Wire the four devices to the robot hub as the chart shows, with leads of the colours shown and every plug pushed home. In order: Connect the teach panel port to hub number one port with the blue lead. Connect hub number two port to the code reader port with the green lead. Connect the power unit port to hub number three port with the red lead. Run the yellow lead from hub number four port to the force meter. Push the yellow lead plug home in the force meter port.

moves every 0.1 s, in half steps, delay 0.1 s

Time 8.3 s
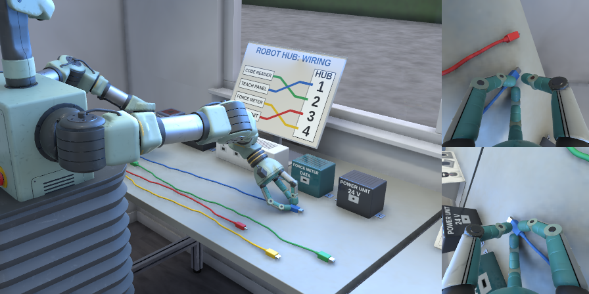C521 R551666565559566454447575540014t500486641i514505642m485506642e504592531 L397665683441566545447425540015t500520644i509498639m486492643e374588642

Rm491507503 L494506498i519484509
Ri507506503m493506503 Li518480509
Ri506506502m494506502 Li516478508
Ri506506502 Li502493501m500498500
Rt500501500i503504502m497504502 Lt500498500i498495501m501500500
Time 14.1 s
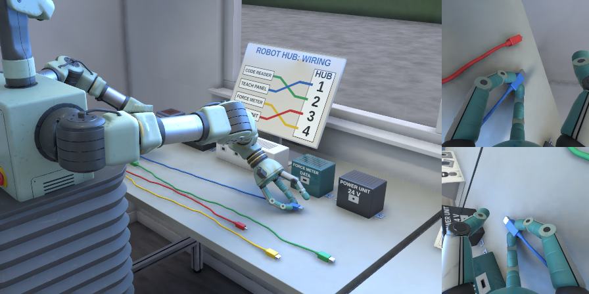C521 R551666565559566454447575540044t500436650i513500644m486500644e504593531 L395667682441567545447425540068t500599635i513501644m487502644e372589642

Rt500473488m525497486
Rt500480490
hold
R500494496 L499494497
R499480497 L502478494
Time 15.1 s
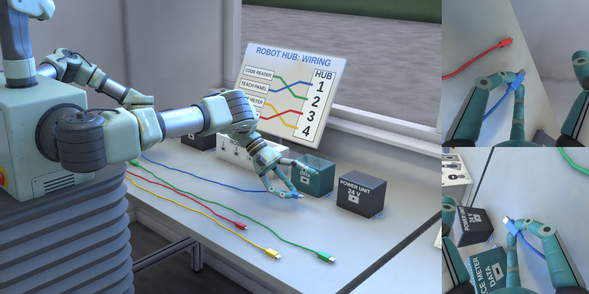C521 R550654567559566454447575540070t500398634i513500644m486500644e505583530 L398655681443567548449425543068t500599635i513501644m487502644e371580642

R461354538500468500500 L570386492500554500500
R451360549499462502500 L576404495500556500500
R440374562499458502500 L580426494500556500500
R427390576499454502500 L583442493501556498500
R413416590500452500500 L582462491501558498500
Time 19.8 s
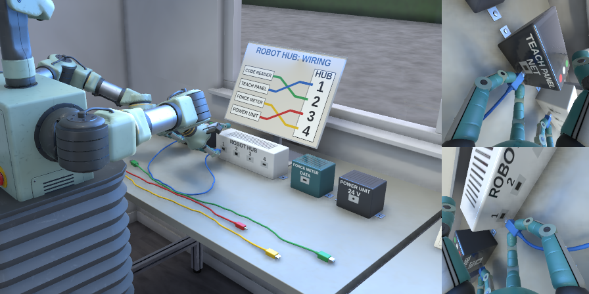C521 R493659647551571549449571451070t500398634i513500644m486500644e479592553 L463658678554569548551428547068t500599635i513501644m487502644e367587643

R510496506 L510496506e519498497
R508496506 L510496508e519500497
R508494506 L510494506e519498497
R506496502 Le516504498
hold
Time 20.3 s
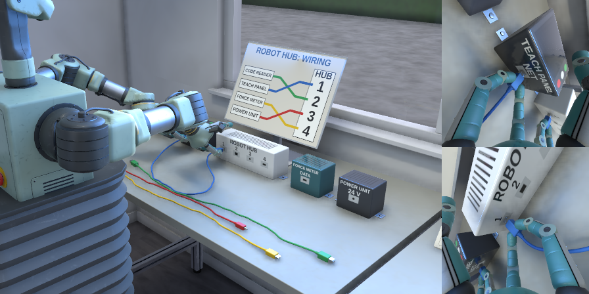C521 R495658649551571549449571451070t500398634i513500644m486500644e477593554 L465658680554569547551428547068t500599635i513500644m487502644e370586642

hold
hold
hold
R508498501 L506498502
R512498503 L508500506
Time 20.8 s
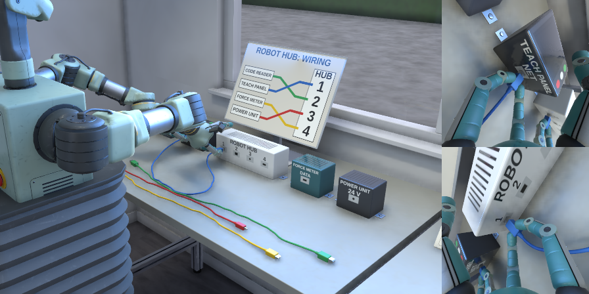C521 R495658649551571549449571451070t500398634i513500644m486500644e477594554 L465658681554569548551428547068t500599635i513500644m487501644e370587642

R515498506 L511500509
R514498508 L512498512
R518496510 L514494512
R518496510 L514496512
L514498512
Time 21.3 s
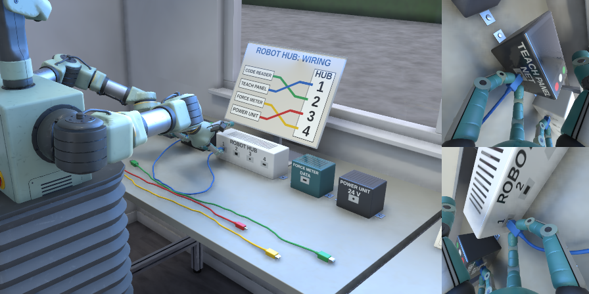C521 R496658650551571549449570451070t500398634i514502644m487502644e475595555 L466658682554569547551428547068t500599635i513498644m486500644e372587642

L511500509
R511500500 L506502502
R505500493 L498500495
R499500491
L498498495
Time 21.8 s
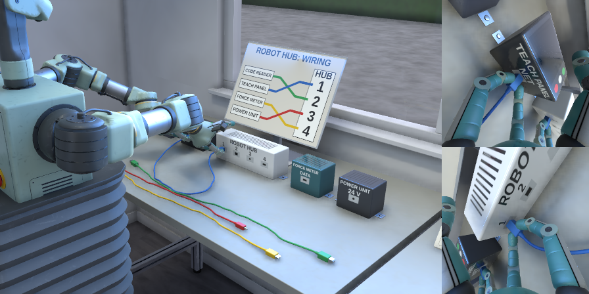C521 R497658651551571549449571451070t500398634i514501644m487501644e475595555 L467658682554569547551428547068t500599635i513499644m486500644e373587642

hold
hold
hold
Lt500490508i509495499m491495499
R502498494 Lt500500502
Lt500502500
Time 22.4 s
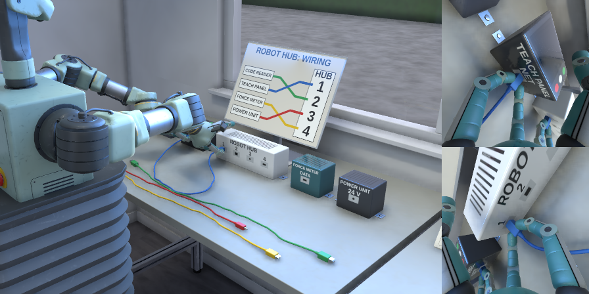C521 R497658651551571549449571451070t500398634i513501644m487501644e476594555 L467658682554569548551428547068t500598637i514499644m486500644e372587642

Lt500509495i510493500m491493499
Lt500508495i506493502m493492502
Lt500507496i502494503m497493503
Lt500507496i499496503m501495504
hold
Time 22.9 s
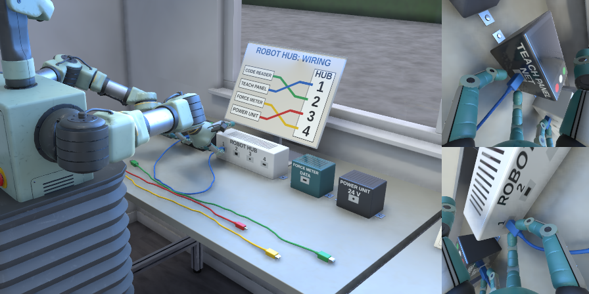C521 R497658651551571549449571451070t500398634i513501644m487501644e476594555 L467658682554569548551428547089t500603634i525490644m475491643e372587642

Lt500501499i498499501
Lt500499500
Lt500499500
Lt500501499m501499500
hold
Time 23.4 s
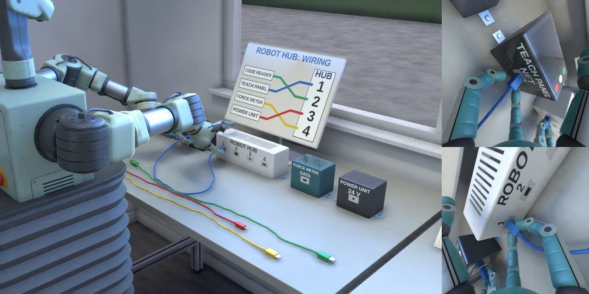C521 R497658651551571549449571451070t500398634i513501644m486501644e476594555 L467658682554569548551428547091t500607631i523487647m477487647e372587642

Rt500508507i494501496m506501496
Rt500502504i509505499m492505499
Rt500497499m492505499
Rt500490493i509505498m492505498
Rt500493494i511507500m491507499
Rt500496496i506507502m494507502
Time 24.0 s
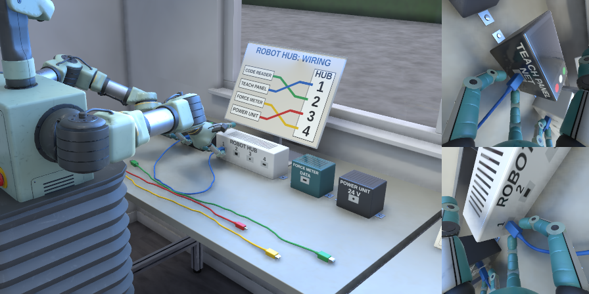C521 R498659651551571549449571451081t500397635i520505642m479505642e476594555 L467658682554569548551428547092t500609630i523487647m477486647e372587642

Ri502506504m498506504
Rt500498499i498504504m502504504
Rm503502503
hold
Rt500502501i498500501
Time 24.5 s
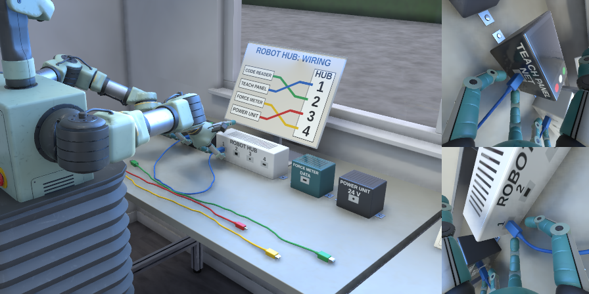C521 R497658651551571549449571451094t500391631i525513646m476513646e476594555 L467658682554569548551428547092t500609630i523487647m477486647e372587642

hold
Rt500501500i499500500
Rt500499499
Rt500498499
hold
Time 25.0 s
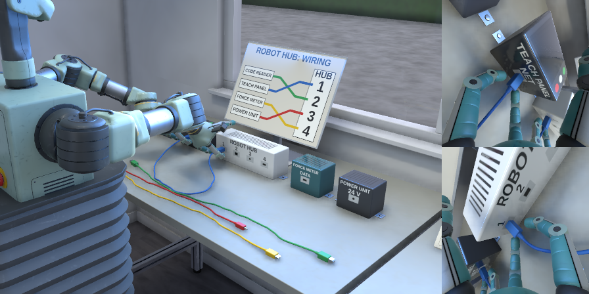C521 R497658651551571549449571451091t500392631i523513647m477513647e476594555 L467658682554569548551428547092t500609630i523487647m477486647e372587642

hold
R498496495t500501501
hold
hold
R500496496t500501500
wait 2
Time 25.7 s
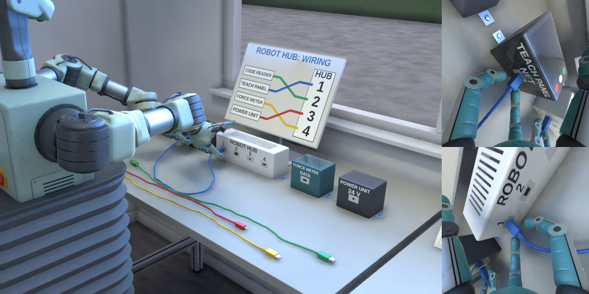C521 R497658651551571549449571451092t500392631i523513646m477513647e476594555 L467658682554569548551428547092t500609630i523487647m477486647e372587642

R494486484500502500500t500531515i513508500m488507500 L493488491t500468516i513492500m487493500
R491472470500506500500t500538515 L485478483500498500500t500461516
R496456438501524498500t500537512 L477466471500486500500t500466512
R503450408501540498500t500527503m495503500 L470460462500470500500t500476503e498472499
R517450380501552498500t500522500 L467458454502458501500t500479501e510468498
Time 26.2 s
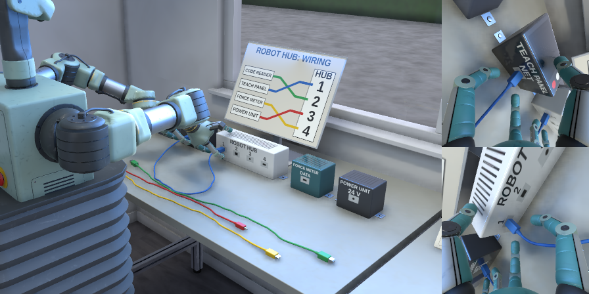C521 R496655646554570547447571454084t500428646i534520647m466519647e479589553 L465656680553569549550428548086t500574646i534480647m466480647e369585642

R533456364501554498500t500518500 L464458451502454501500t500480500e521466496
R546466357500550500500t500514500 L463464448502454501500t500484500e531468493
R553472355500546500500t500507500 L462468445502452501500t500489500
R558478355500544500500t500507499i489493498m511494498 L460472445502452501500t500498499i495503499m504503499
R562482357498542499500t500503500i500500501m500501500 L459478442500452500500t500488498i482511495m518510495
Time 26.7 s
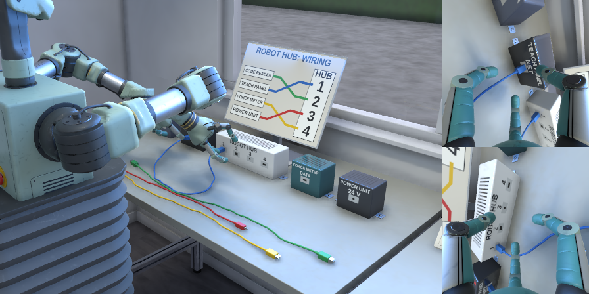C521 R503646617568569525434572477070t500454647i536521647m465520647e490574545 L456647671535568564531427561071t500547647i536479647m464479647e372577641

R563486357498540499500t500508499i492495498m508496498 L459480442500452500500t500497500i497502500m502501500
R565488358498540499500t500502501i505503501m494503501 L460484440501452503500t500485498i489506497m511506497
R568492357498538499500t500501500 L462488441501452503500t500502500i510494502m490494502
R570494358498538499500t500498500m494503501 L464492442501452503500t500502501
R569498360498536499500 L463498443501452503500t500506501m490494502
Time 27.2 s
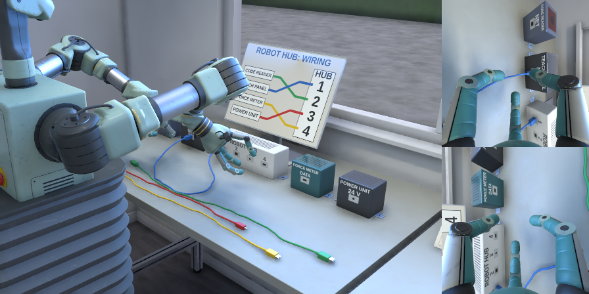C521 R516644589572569505431572496059t500460647i531518646m468518646e503566530 L448644660512568572510427567048t500536646i526485645m474485644e383571638

R568498362499538497500 L465502444501452503500i505497501e566482471
R570502362499538497500 L465506449499452502500e565482468
R570504362499538497500 L468506452500452500500e556496474
R572508363500538500500 L469512455499452502500e548512479
R571510365500540500500 L472516458501452503500e544522482
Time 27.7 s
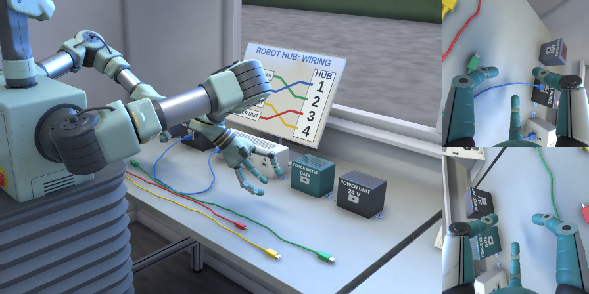C521 R533644554571568482434573517066t500459646i535520647m464521647e514564510 L438644647482568571483426565066t500541646i536479647m465479646e395567633

R573516366498544499500 L474520463501452503500e542530483
R571518369499546497500 L479522467502454501500
R568524379499550497500 L483526473500456500500
R560530393498548499500 L484526480500460500500
R546532415498540499500 L486528486500468500500
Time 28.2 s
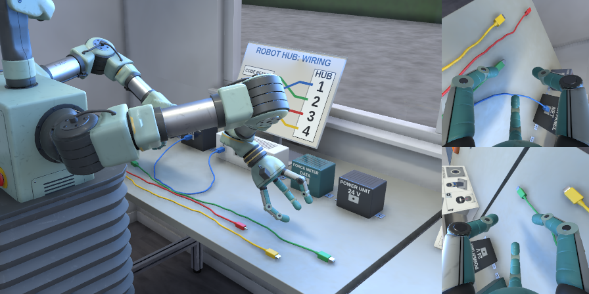C521 R550648524562568460444574538066t500459646i535520647m464521647e521568490 L432649638457567561461426555066t500541646i536479647m465479646e403573629

R532532439498528499500 L489530489500480500500
R518528466499516497500 L492528494500490500500
R508522482 L494522498
R500512494 L496512498
hold
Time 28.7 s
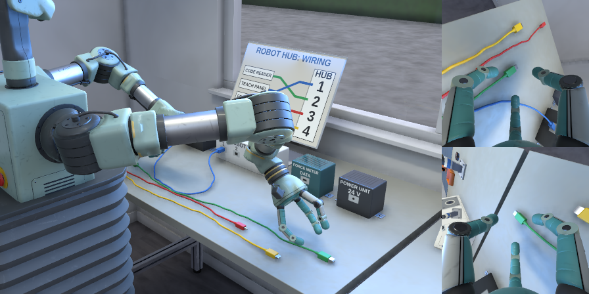C521 R557656511552567447453574548066t500459646i535520647m464521647e523574485 L431656636448567553453426548066t500541646i536479647m465479646e406579629

hold
hold
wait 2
R497496503 L495498502
R496496505
L495498502
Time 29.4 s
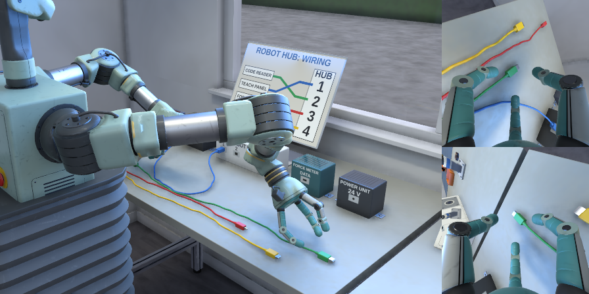C521 R557656510552567447453574548066t500459646i535520647m464521647e523575485 L430656636448567553453426548066t500541646i536479647m465479646e406580629

hold
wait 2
R502504494t500506500i495497500m505497500 L491506505500504500500t500494500i495503500m505503500
R508514486t500512500i489494500m511494500 L485514511500508500500t500488500i490506500m510506500
R515526478t500512500i489494500e502518494 L475528518500514500500t500488500i489506500m510506500
R519534475t500502500i498499499m502499499 L472536521498518499500t500495500i496502500m504502500
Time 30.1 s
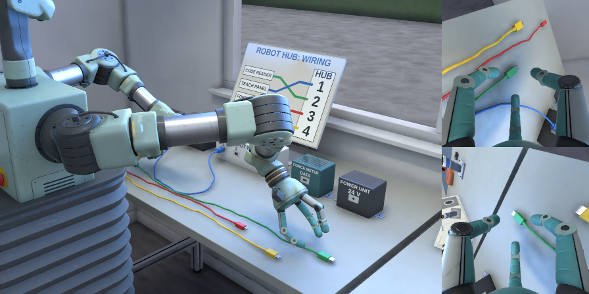C521 R558658510552567447453574548057t500464646i531518647m468518647e523576485 L429658637449567554455425549057t500536646i532482647m468481646e405581629

R518536477500498500500t500509497i488493495m512493495 L474538520498518499500t500491497i488507496m511507496
R512532481t500503500i497498500m503498500 L478534517500512500500t500497500i497502500m502501500
R507522488t500510497i488493496m512493496 L487524510t500492498i489506496m510506497
R503514493t500519492i477487488m523487488 L491514505501502498500t500482493i478513488m522513489
Rt500502500i497498500m503498500 L495506502t500498499i497502499m503502499
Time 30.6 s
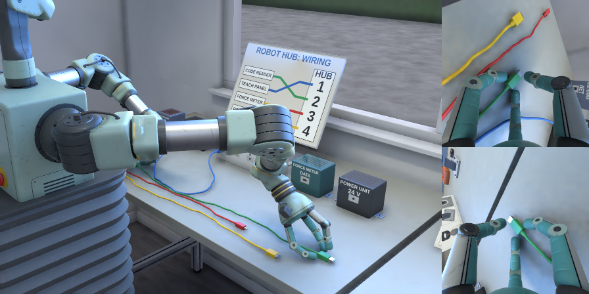C521 R561665506553567447453574547033t500474645i520512645m479512645e524581482 L425666641455567559460426554033t500525645i521488645m478488645e400585632

Rt500494504i509505505m492505505 L496502500t500507503i508495504m493496504
Rt500488506i511510506m490509506 L497498501500500500500t500512505i511490506m490491505
Ri509508504m492507504 L498498499i509493504m492493504
R498500499i508507503m493507503 Li508493504m493493504
R498502499t500505500i499502502m501502502 Lt500497500i501498502m500498502
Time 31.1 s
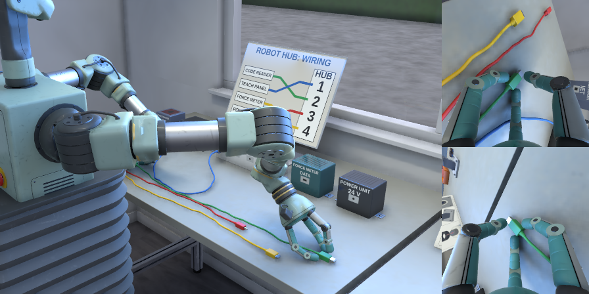C521 R562666505553567448453574547030t500475647i520510646m480510646e524581482 L425666642456567559460426554030t500525646i519490645m480490645e399586632

Ri496500501m504500501 Lt500496500i498500501m503500501
Rt500506500i495499500m504499500 Li496500501m504500501
Rt500505500i494499500m506499500 Lt500496500i495500500m505500500
Rt500505500i494499500m506499500 Lt500496500i495500500m505500500
Rt500505500i495499500m505499500 Lt500496500i495500500m505500500
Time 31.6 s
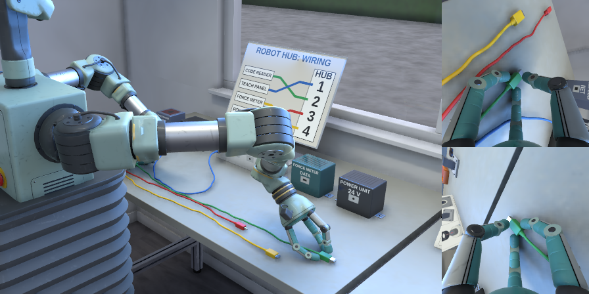C521 R562666506553567448453574547022t500481647i517508647m483508646e524581482 L425666641456567559460426554025t500522646i518492646m482492646e400586632

Rt500505500i497500500m503500500 Lt500496500i496500500m504500500
Rt500505500i499502500m501502500 Lt500496500i500498500m500498500
Rt500505500 Lt500496500
Rt500505500 Lt500496500
Rt500505500 Lt500496500
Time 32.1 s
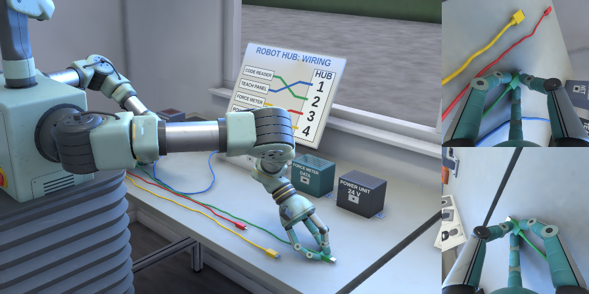C521 R562666506553567448453574547014t500488647i515507647m485507647e524581482 L425666641456567559460426554017t500515646i515493646m485493646e399586632

Rt500505500 Lt500496501
Rt500506496i490496495m510496495 Lt500496501
Rt500518488i475487484m525487484 Lt500495500
Rt500527479i464480469m537480469 Lt500499499
Rt500527478i462480465m538480465 Lt500487492i485507492m516507492
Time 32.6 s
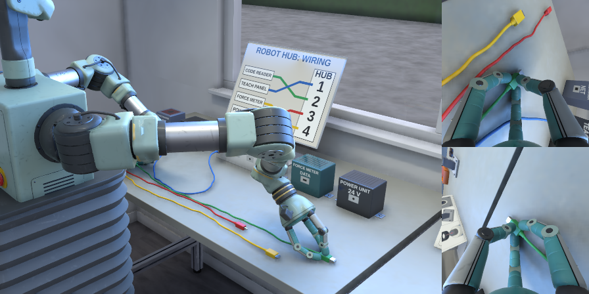C521 R562666505553567447453574547010t500492646i514507646m485507646e524581482 L425666641456567559460426554014t500510647i516493646m484493646e399586632

Rt500526480i463481466m538481466 Lt500477484i471515480m529515480
Rt500524482i463483467 Lt500471478i463520468m537520468
Rt500522484i462484466 Lt500474480
Rt500521485m538483466 Lt500475481i465517469
Lt500477483m536516469
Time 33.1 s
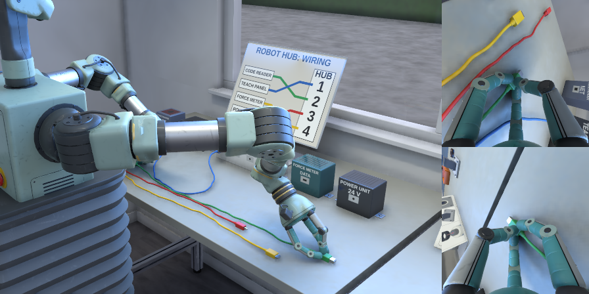C521 R562666505553566447453575547003t500498642i513503645m487504646e524581483 L425666642455567560460426553005t500504643i513496644m487496645e400586632

hold
Rt500519486i461485465m539484465
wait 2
Rt500490500i472490481m528489480 Lt500477484i464515469m536515468
Rt500485501
Rt500473509
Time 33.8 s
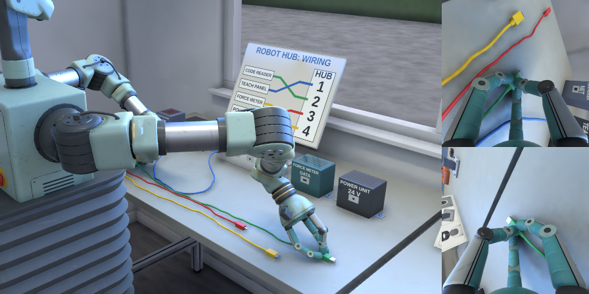C521 R562666505553566447453575547004t500498641i513503645m487504645e524581483 L425666642455567560460425553005t500504643i513496644m487496645e400586632

Rt500471508i472495482m528494482
Rt500470506i473498484
Rt500469502m528497483
Rt500469499 Lt500478485i463514468m537515467
Rt500469496
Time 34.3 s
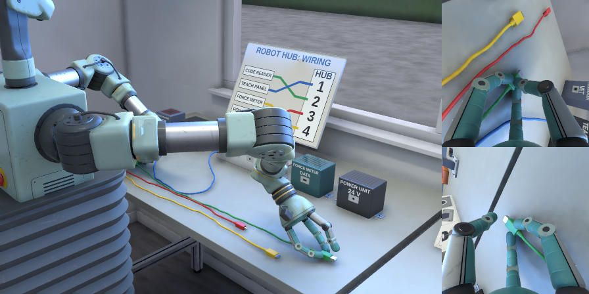C521 R562666505553567447453574547035t500450651i513498644m486499644e524582482 L425666642455567560460425553005t500504643i513495644m487495645e400586632

Rt500469492
Rt500470489
Rt500474488 Lt500479485m538515466
Rt500482491
Lt500480486i462514467
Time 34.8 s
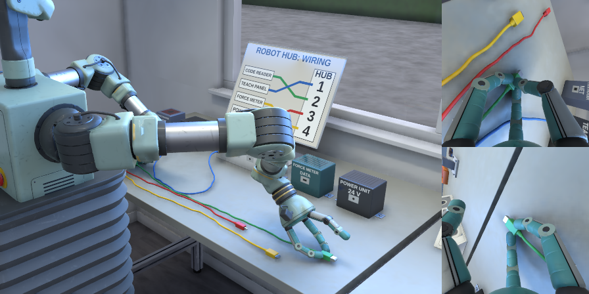C521 R562666505553567447453574547065t500405638i513498644m486499644e524582482 L425666642455566560460425553005t500504643i513495644m487495645e400586632

Lt500496496
Lt500513499i474510482m527510482
Lt500519504
Lt500530508i474507483m527507483
Lt500530506i473503484m527504484
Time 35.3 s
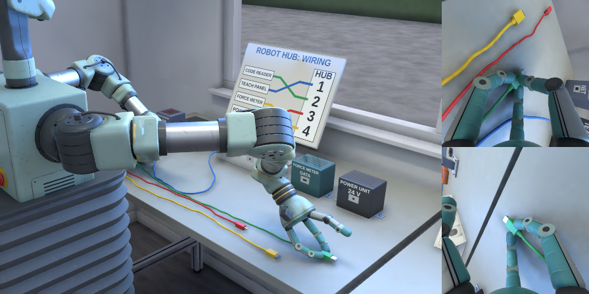C521 R562667505553567447453574547069t500399635i513498644m486499644e524582482 L425667641455567559460426554014t500518645i513500643m487500644e400586632

Lt500531503m526503484
Lt500531499
Lt500531496
Lt500531493
Lt500530490
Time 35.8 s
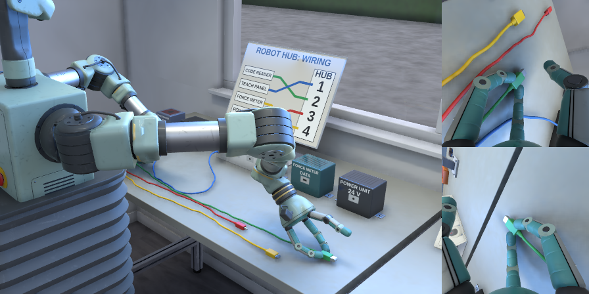C521 R562666505553567447453574547069t500399635i513498644m486499644e524581482 L425667641455567559460426554046t500567648i513500643m487500644e399586632

Lt500525489
Lt500519491
hold
hold
R495478502 L501486498
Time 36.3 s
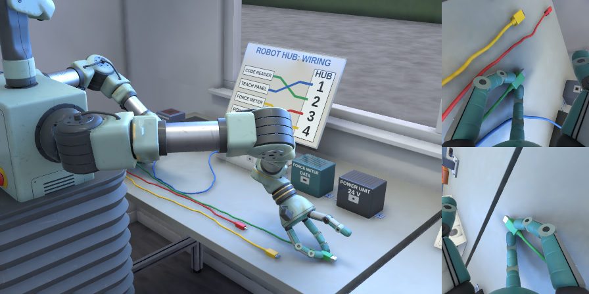C521 R562666505553567447453574547069t500399635i513498644m486499644e524582482 L425667641455567559460426554068t500599635i513500643m487500644e399586632

R493454506 L506472496
R489412515 L513450499500506500500
R487378525 L521434507500514500500
R481354540500490500500 L525426519500526500500
R478348554500478500500 L526428532501534498500
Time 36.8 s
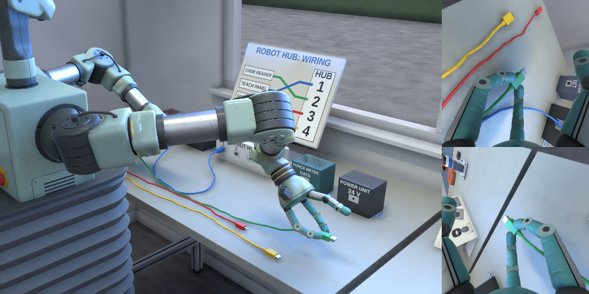C521 R561651508553567448453574547069t500399635i513498644m486499644e523573481 L428658642458567561463426556068t500600635i513500643m487500644e400580632

R474354569499468502500 L521438548499538497500
R472360584500464500500 L519446558499538497500
R465376600500462500500 L514456566498538499500
R459390615500462500500 L511462572500540500500
R450412626499460502500 L505470576501540498500
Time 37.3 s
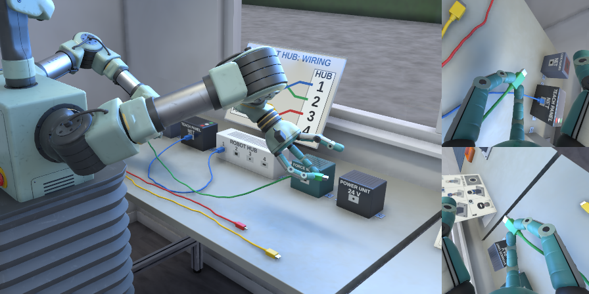C521 R555621527564567463442574534069t500399635i513498644m486499644e517552483 L434646654478568570480427565068t500600635i513500643m487500644e392569634

R442428634502458501500 L500476578501540498500
R434450637502458501500 L494484578499540497500
R429466640502458501500 L489488578501540498500
R425488640500460500500 L486496576501540498500
R421502638500460500500 L482500575501540498500
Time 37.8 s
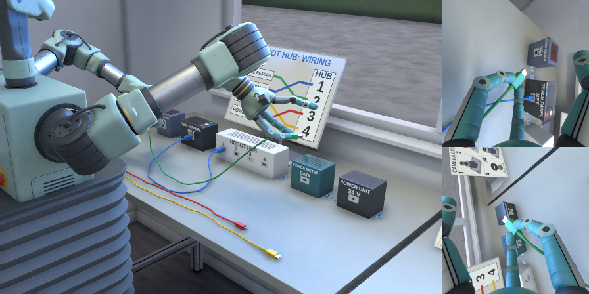C521 R542608558572568485433573514069t500399635i513498644m486499644e510543499 L434642672501568573500427568068t500600635i513500643m487500644e375567640

R420518636502460501500 L480508570498540499500
R417530632502458501500 L477510566498540499500
R417544626501458503500 L477516562498540499500
R417554622502458501500e466548588 L477518555499540497500
R418564615502458501500 L479522552501540498500
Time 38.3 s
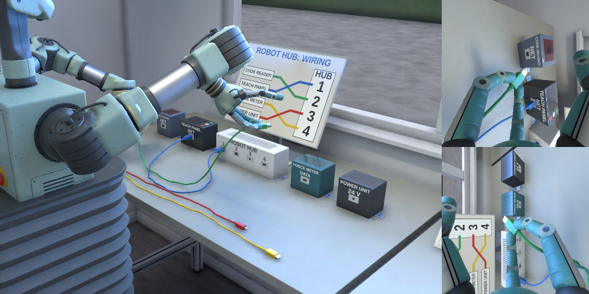C521 R524614589572569508432573492069t500399635i513498644m486499644e503548520 L431645687523569568521428566068t500600635i513500643m487500644e354573642

R419574612502456501500 L479522545501538498500
R423584607501454503500 L482526542500540500500
R428594600501452503500 L487526538498540499500
R438604591501448503500 L490526535498540499500
R448608583502446501500 L496524531498538499500e494520500
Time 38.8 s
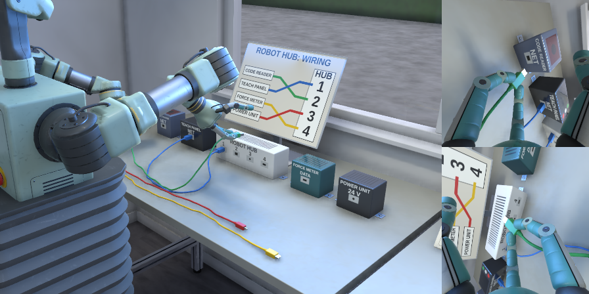C521 R508630613566569529437572472069t500399635i513498644m486499644e496562536 L427651697541570559538428559068t500600635i513500643m487500644e342580642

R467602569502452501500 L500522530501530498500e507526503
R483590558502462501500 L509522530501522498500e522528505
R503572545502478501500 L518518529501512498500e539520505
R514558538 L523514527
R519536527 L522506520
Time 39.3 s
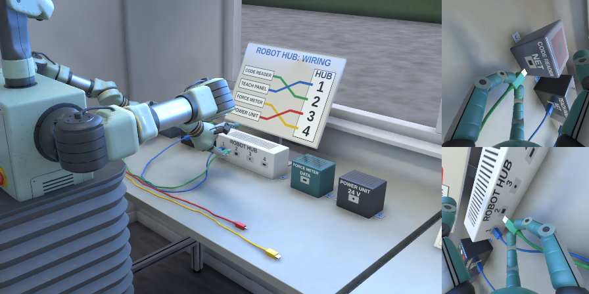C521 R500652630553570548448572453069t500399635i513498644m486499644e494582542 L428657705553570548549429550068t500600635i513500643m487500644e343584642

R518516518 L514500512
R512502507 L507496503502500501500
hold
hold
hold
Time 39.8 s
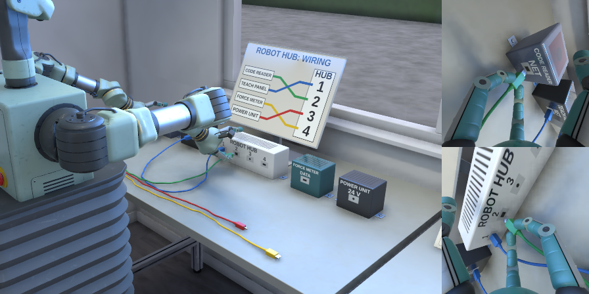C521 R504658635552570549449572453069t500399635i513498644m486499644e493587544 L432658708553570548550428549068t500600635i513500643m487500644e348585643

hold
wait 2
L501496492
R500496494 L502496490
R501496492 L502496490
hold
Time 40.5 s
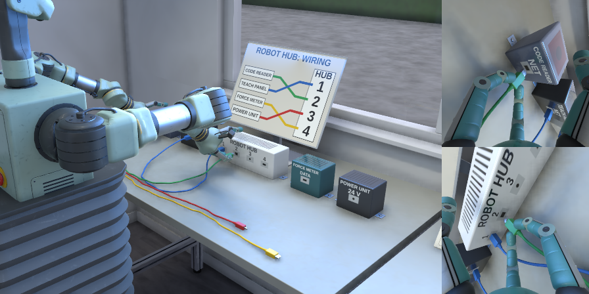C521 R504658635552570549449572453069t500399635i513498644m486499644e493588543 L432658708553570548550428549068t500600635i513500643m487500644e348585643

hold
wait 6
R502500501499498502500 L503498497
R504500506498498504500 L506498500501500503500
R508500508 L508498501
R508498508 L508496501
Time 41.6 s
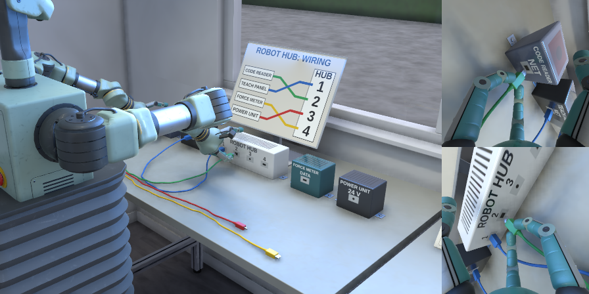C521 R504658635551570549448571452069t500399635i513498644m486499644e493588543 L432658708553570548550428549068t500600635i513500643m487500644e349585643

R508498506 L507496503
R507498505 L507496503
R508496506 L509498504
R508496506 L510496502
L508496501
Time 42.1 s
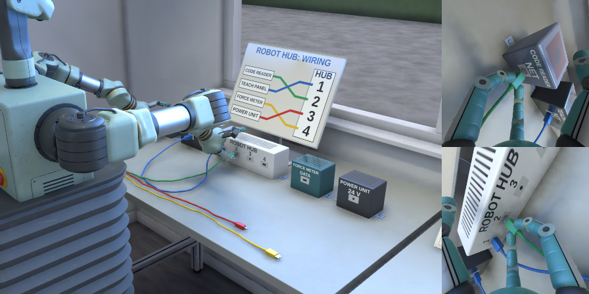C521 R506658637551571549448571452069t500399635i513498644m486499644e492589544 L434658710552570548550429549068t500600635i513500643m487500643e352585643

hold
hold
hold
hold
R507498503 L506496500
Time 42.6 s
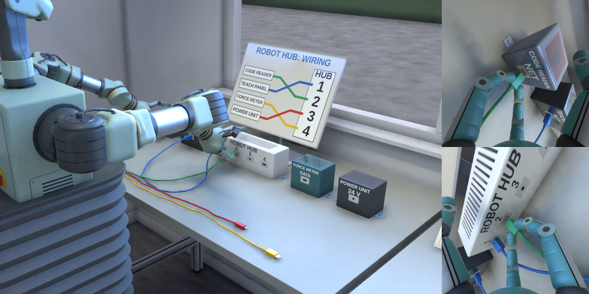C521 R506658637551571549448570452069t500399635i513498644m486499644e491590544 L435658710552570548550429549068t500600635i513500643m487500643e353586643

R511498505 L507496503
R514496508 L512494507
R515496511 L514494508
R517494511 L516492509
R517498511 L518494510
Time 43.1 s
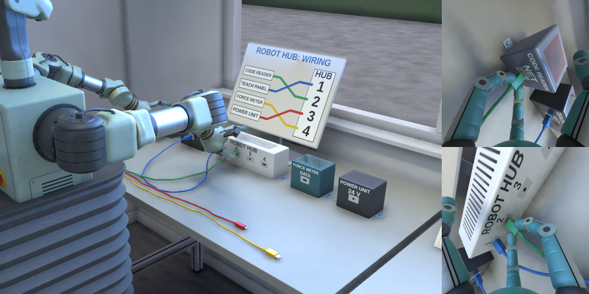C521 R507658638550571549448570452069t500399635i513499644m487500644e491590545 L435658711552570548551429549068t500600635i513499643m486499644e355586643

R518500510
R514502508
R510502502 L509500499
R500500494 L499500491
R500500494
